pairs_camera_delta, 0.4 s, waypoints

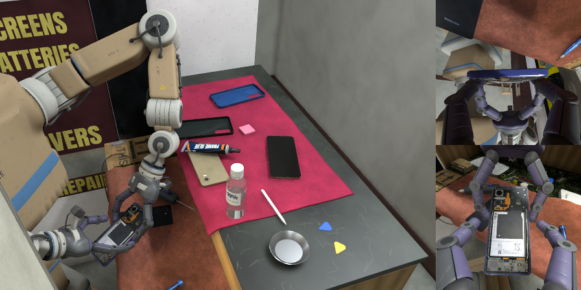R -250 212 900, 59 2 81, 72 44 -54, 96, tips 0 -56 146, 0 56 147. L -229 204 919, -43 89 16, 72 44 -54, 70, tips 0 44 146, 0 -42 146. Camera 846, 0 -77 -64

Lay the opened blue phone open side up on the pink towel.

R: position x=-11 y=+10 z=-6 rotation rx=+1.5 ry=+0.9 rz=-1.1 grip=+1 thumb thumb_x=+0 thumb_y=+0 thumb_z=+0 index index_x=+0 index_y=+0 index_z=+0 | L: position x=+1 y=+0 z=-1 grip=-15 thumb thumb_x=+0 thumb_y=-19 thumb_z=-2 index index_x=+0 index_y=+27 index_z=-5
